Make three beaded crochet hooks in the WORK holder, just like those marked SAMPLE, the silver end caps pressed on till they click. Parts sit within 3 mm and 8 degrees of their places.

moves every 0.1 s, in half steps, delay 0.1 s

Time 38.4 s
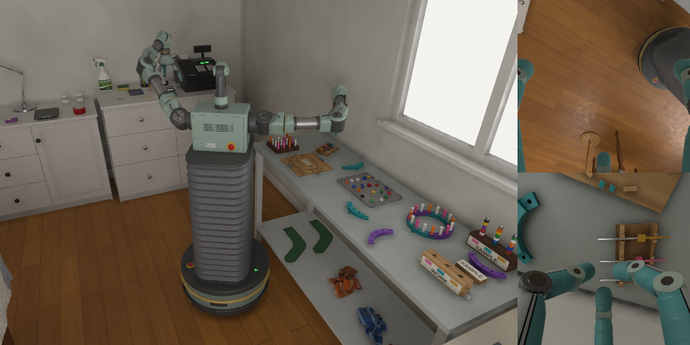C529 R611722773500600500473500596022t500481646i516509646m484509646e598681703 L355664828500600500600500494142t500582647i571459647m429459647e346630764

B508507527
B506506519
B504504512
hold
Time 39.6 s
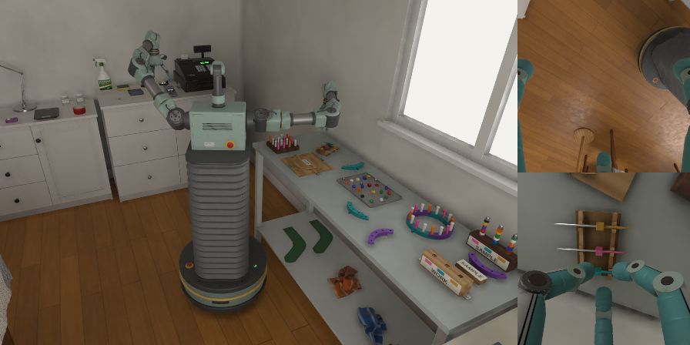C529 R602723789500600500466500594022t500481646i516509646m484509646e593681721 L343664824500600500600500502142t500582647i571459647m429459647e337630758

R523584461500506500500
R527598458500506500500
R525596460500506500500
R520576465
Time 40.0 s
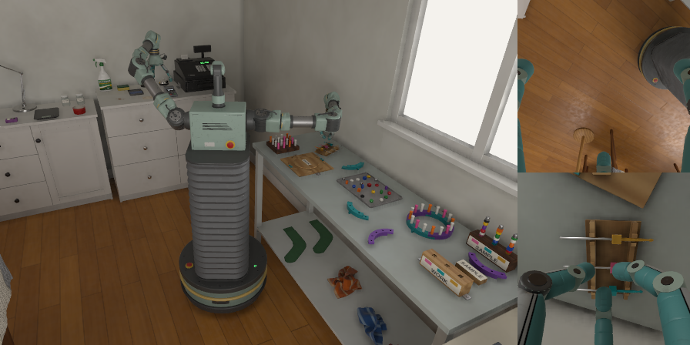C529 R606738783500600500469500595022t500481646i516509646m484509646e594685714 L343664824500600500600500502142t500582647i571459647m429459647e337630758

R514554475
R507528484
hold
hold
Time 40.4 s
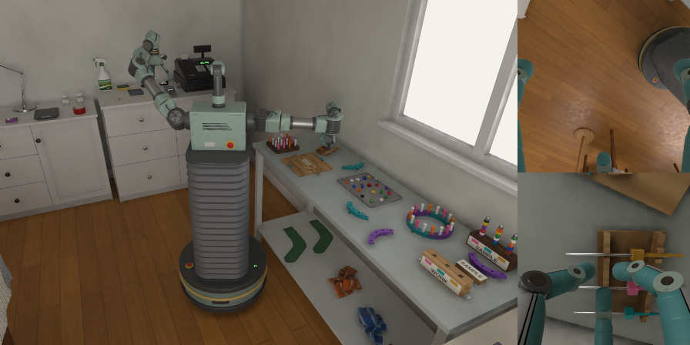C529 R609748779500600500470500595022t500481646i516509646m484509646e594687710 L343664824500600500600500502142t500582647i571459647m429459647e337630758

hold
R503500486
R508506470502502500500
R513512457e497518464
R515518451
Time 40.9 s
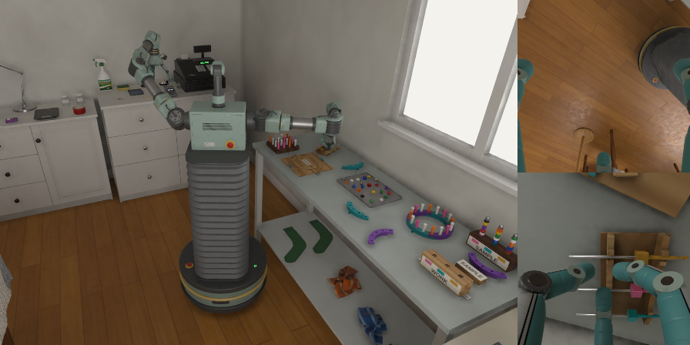C529 R610749776500600500471500596022t500481646i516509646m484509646e593688706 L343664824500600500600500502142t500582647i571459647m429459647e337630758

R513526463
R506534476
R501534490
R498528496
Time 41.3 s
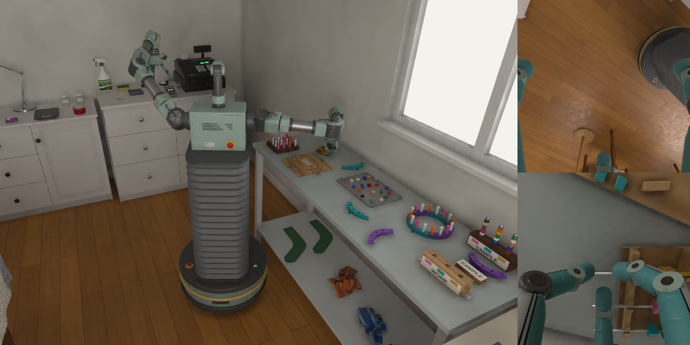C529 R612754770500600500471500596022t500481646i516509646m484509646e593690702 L343664824500600500600500502142t500582647i571459647m429459647e337630758

hold
R498504498
hold
hold
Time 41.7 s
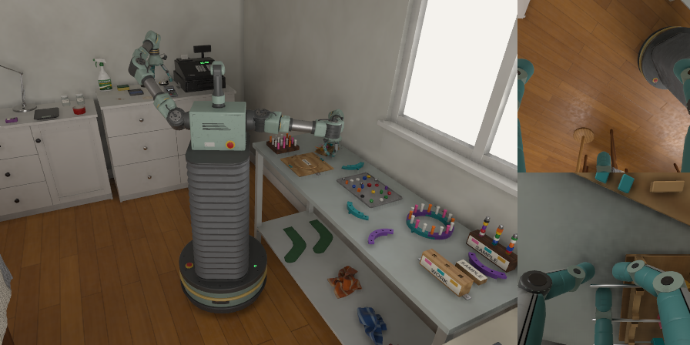C529 R612758770500600500471500596022t500481646i516509646m484509646e593690702 L343664824500600500600500502142t500582647i571459647m429459647e337630758

hold
Rt500503501m503499500
hold
Rt500503501
Rt500503500m502498500
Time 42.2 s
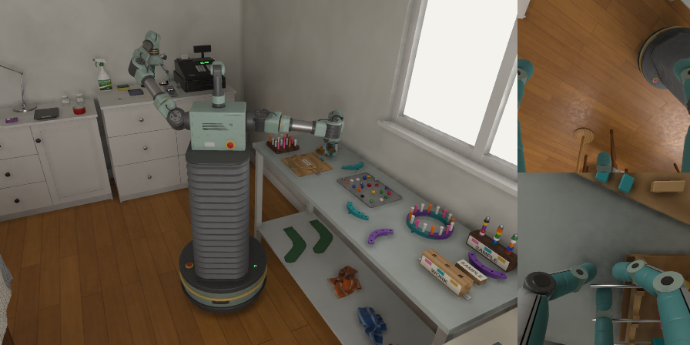C529 R612758770500600500471500596019t500483647i516509646m486509646e593690702 L343664824500600500600500502142t500582647i571459647m429459647e337630758

Rt500503500m502498500
Rt500504500m502498500
Rt500504500m503499500
Rt500505499m503499500
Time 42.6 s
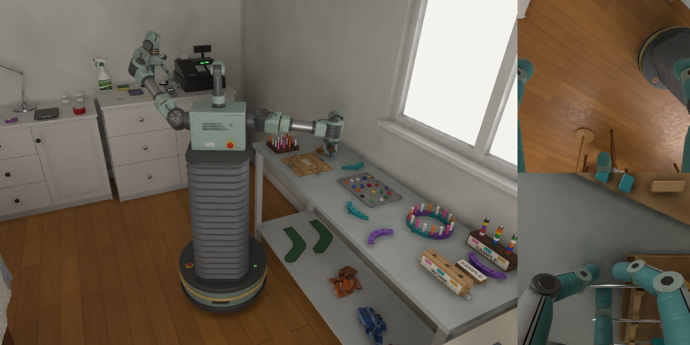C529 R612758770500600500471500596014t500487648i516509646m488507646e593690702 L343664824500600500600500502142t500582647i571459647m429459647e337630758

Rm503499500
Rm502498500
Rm502498500
Rm502498500
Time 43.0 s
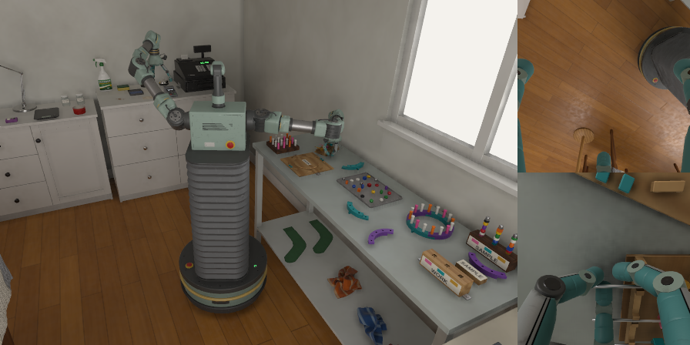C529 R612758770500600500471500596010t500491647i516509646m491506647e593690702 L343664824500600500600500502142t500582647i571459647m429459647e337630758

Rm502499500
R498494498
R496482502
R494468504
R485456513
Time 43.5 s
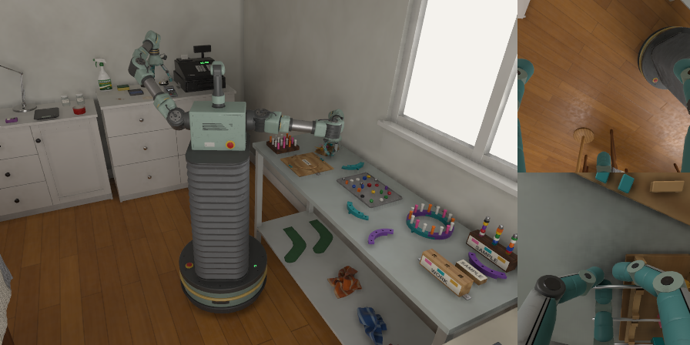C529 R612757770500600500471500596009t500491647i516509646m492505647e593690702 L343664824500600500600500502142t500582647i571459647m429459647e337630758

R477450518
R470450526
R466450528
R466450530
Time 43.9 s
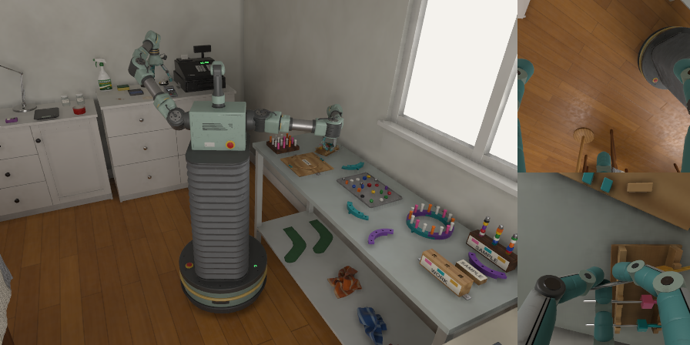C529 R608748774500600500471500596008t500491647i516509646m492504647e593688705 L343664824500600500600500502142t500582647i571459647m429459647e337630758

R466450528
R466452528
R464452530
R464456530
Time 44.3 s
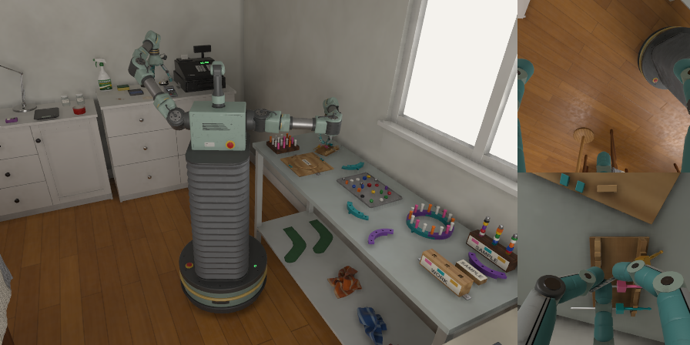C529 R602740779500600500471500596008t500491647i516509646m492504647e594686710 L343664824500600500600500502142t500582647i571459647m429459647e337630758

R464460530
R468470526
R475476520
hold
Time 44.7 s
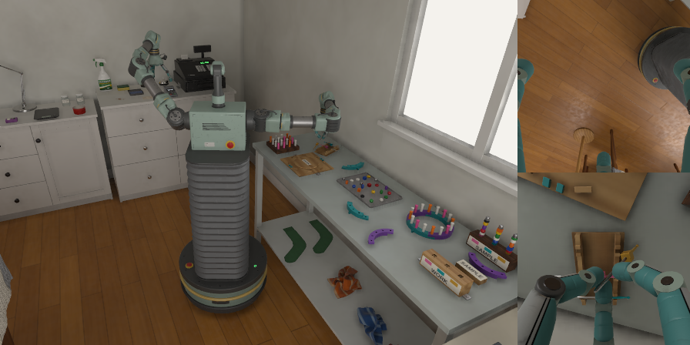C529 R596734785500600500471500596008t500491647i516509646m492504647e594684715 L343664824500600500600500502142t500582647i571459647m429459647e337630758

hold
hold
R498496498
hold
Rt500504500i497498500m504498500
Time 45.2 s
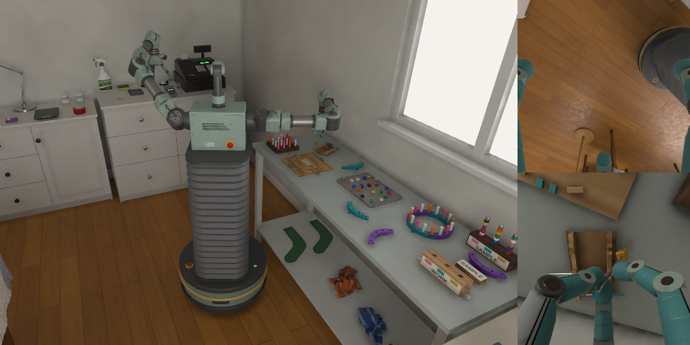C529 R595733785500600500471500596008t500491647i516509646m492504647e594684715 L343664824500600500600500502142t500582647i571459647m429459647e337630758

Ri496498500
Rt500504500i496498500
Ri496498500
Ri496498500
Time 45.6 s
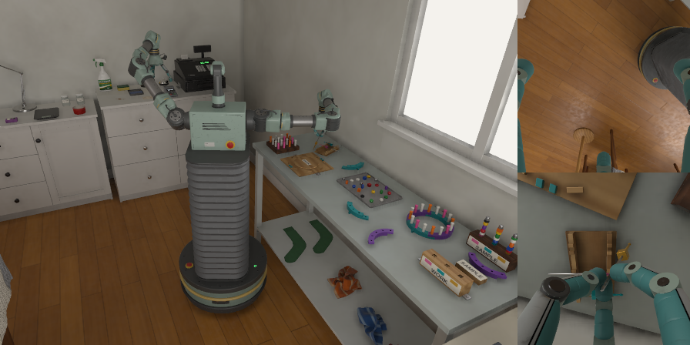C529 R595733786500600500471500596001t500495647i513507647m495504648e594684715 L343664824500600500600500502142t500582647i571459647m429459647e337630758

Rt500502499i499499499m503498498
Rt500505497i495497497m507496496
Rt500508495i492495494m511493493
R496496500t500510495i489494494m513492492
R487490509
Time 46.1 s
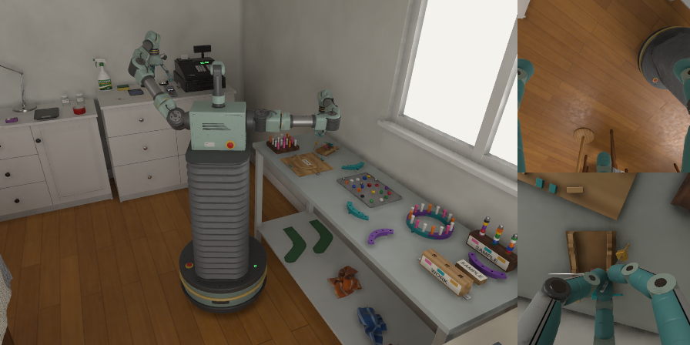C529 R595733786500600500471500596000t500496646i511506646m496504647e594684715 L343664824500600500600500502142t500582647i571459647m429459647e337630758

R477478518i491495495
R470454524
R472430524
R481408521500496500500
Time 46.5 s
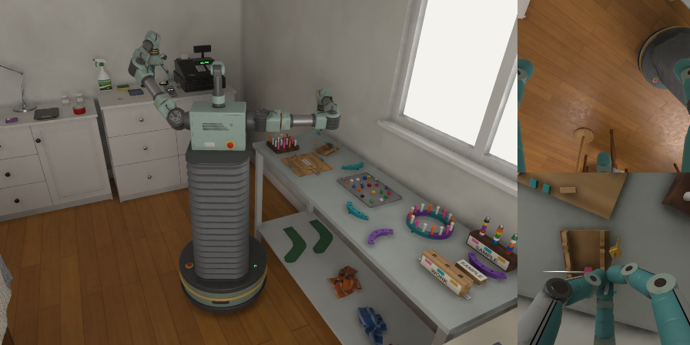C529 R592730788500600500471500596000t500497646i511506646m496504647e594683718 L343664824500600500600500502142t500582647i571459647m429459647e337630758

R491402517500492500500
R497424514500480498500
R499454510500468496500
R500478506498458494500
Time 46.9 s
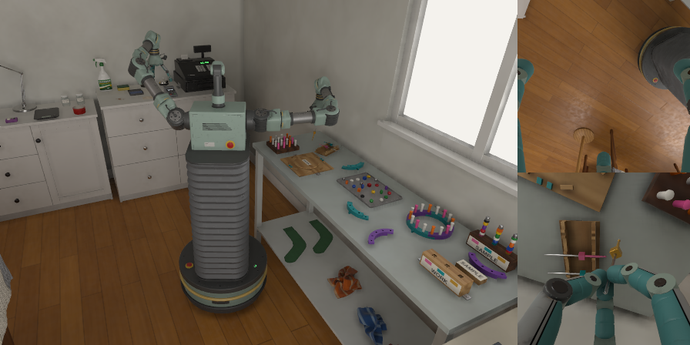C529 R590715792500600501466500594000t500497646i511506646m496504647e593679725 L343664824500600500600500502142t500582647i571459647m429459647e337630758

R500486506498456494500
R499488508498456494500
R501488508500456494500e495486512
R501488508500454494500
